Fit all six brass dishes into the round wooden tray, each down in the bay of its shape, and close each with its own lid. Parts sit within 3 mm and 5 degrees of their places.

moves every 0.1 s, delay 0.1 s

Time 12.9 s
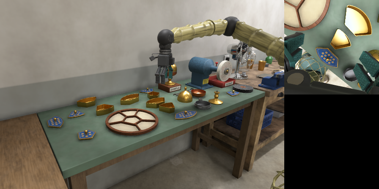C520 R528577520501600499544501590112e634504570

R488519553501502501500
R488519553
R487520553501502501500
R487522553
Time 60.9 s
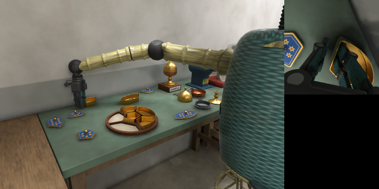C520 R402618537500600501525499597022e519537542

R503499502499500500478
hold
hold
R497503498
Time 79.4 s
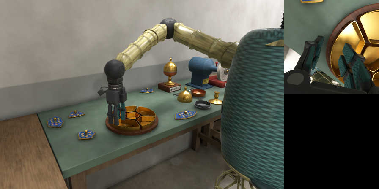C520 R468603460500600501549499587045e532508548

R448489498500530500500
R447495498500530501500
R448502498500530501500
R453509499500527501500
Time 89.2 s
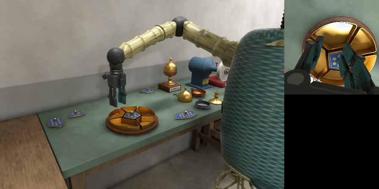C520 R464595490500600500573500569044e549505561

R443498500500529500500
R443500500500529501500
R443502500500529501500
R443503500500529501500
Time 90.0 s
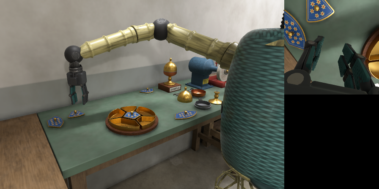C520 R415594489501600500599499487044e519510533

R445515501500527501500
R453519502501524501500
R465521503501519502500
R480519505501513502500
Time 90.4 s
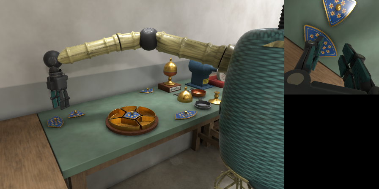C520 R391600488502600500586498449044e505522514

R492515505500507502500
R496512501
R497508499
hold
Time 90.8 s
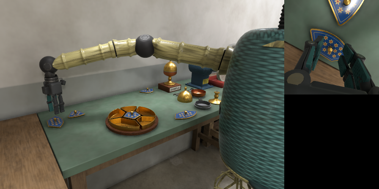C520 R385606490500600499578500438044e502529509

hold
hold
hold
hold
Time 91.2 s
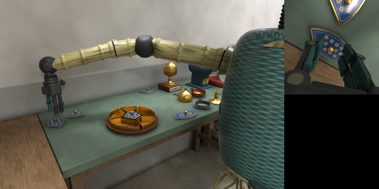C520 R385606490500600500579500438044e502528509

R500505499
R500505499
hold
hold
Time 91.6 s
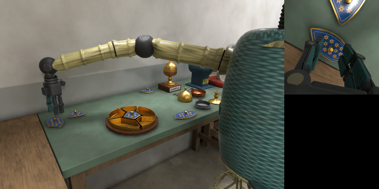C520 R385607490500600500579500438044e502529509

R500504499501500500484
R501510500
R501518500
R501525501
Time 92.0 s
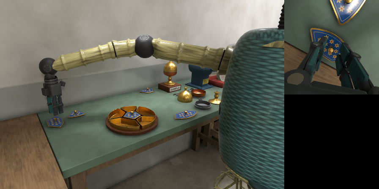C520 R385608490499600501579501438028e502529509

R500526500
R500521499
R500514499
R500507500
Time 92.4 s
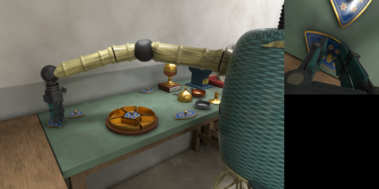C520 R385617490500600501579501438028e501534509

hold
R500503500500500500471
hold
R499503499
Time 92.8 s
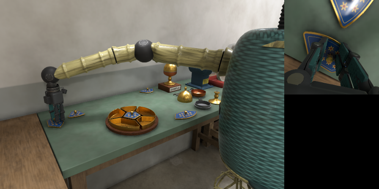C520 R385618490500600501579501438028e501534509

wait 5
R500502500
hold
hold
R500502499
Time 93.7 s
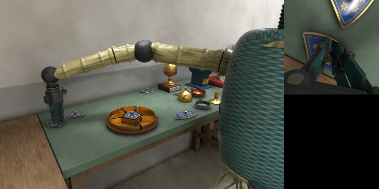C520 R385618490500600501579501438013e501534509

hold
R500501499
R500496500
R502489500
R510481500
R520477501
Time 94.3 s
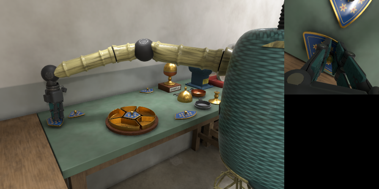C520 R386615490500600501579501438013e502532510

R535478504e523462534
R548481505500499499500
R555484506
R556488506499499499500
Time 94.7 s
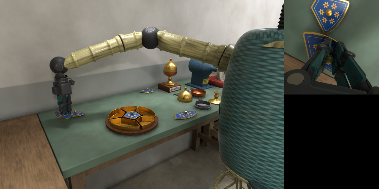C520 R400605492499600502579502439013e512517524

R556491506499498499500
R556493506
R557493506500499498500
R557494506
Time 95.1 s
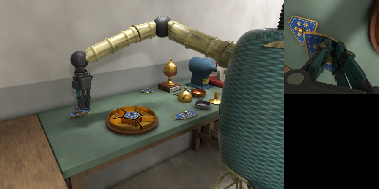C520 R425600494498600501580502441013e528504542

R557496506500499498500
R557496506
R557496506499499499500
R556497505499498499500
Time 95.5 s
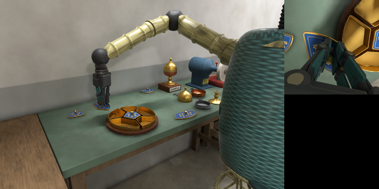C520 R450597497499600502581502442013e545496554

R555500505
R554502504500499498500
R551504502501499498500
R550507501501499498500
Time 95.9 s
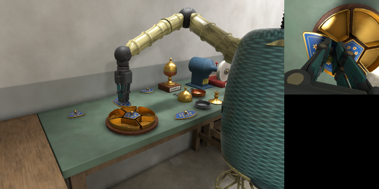C520 R477595501498600500582502443013e562493564

R550510503500499498500
R548513506500499499500
R536518505500499499500
R522520502
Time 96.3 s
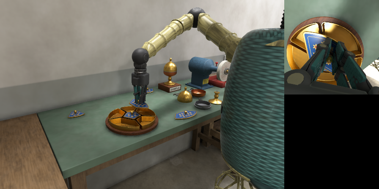C520 R498599503499600501583502445013e578493572

R508518499
R502512500
R501506501
R500503500
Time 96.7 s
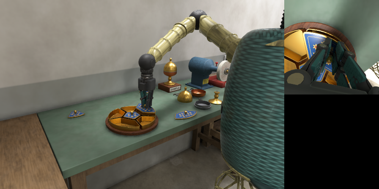C520 R505605503500600501584501445013e580496574

hold
hold
hold
hold
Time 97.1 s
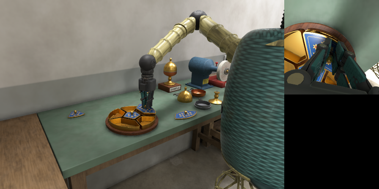C520 R505606503500600501584501445013e580496574

hold
hold
R498500500
R497500500
hold
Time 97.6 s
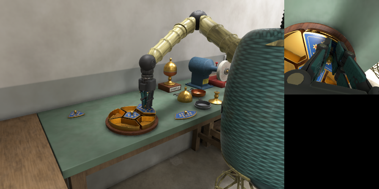C520 R505606503500600501584501445013e580496574

hold
hold
R500503500500499500500
R500505500
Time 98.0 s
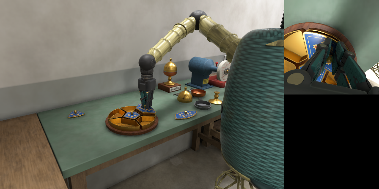C520 R505606503500600501584501445013e580496574

R499505500
R498506500
R498506500
R499506500
